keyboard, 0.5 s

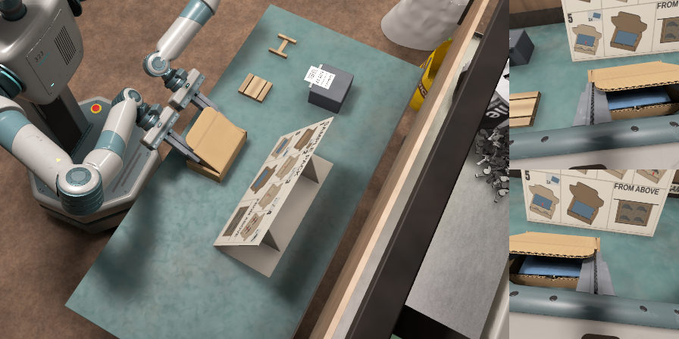R -168 1457 700, 73 56 -40, -50 3 -87, 2. L -95 1456 834, 73 55 -40, -46 -3 -89, 2. Base. Camera 1539, 0 91 41, 100 -1 0

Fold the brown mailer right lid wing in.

R> a1 f2 k1 l1 z2 L> a1 f3 k1 l1 z2
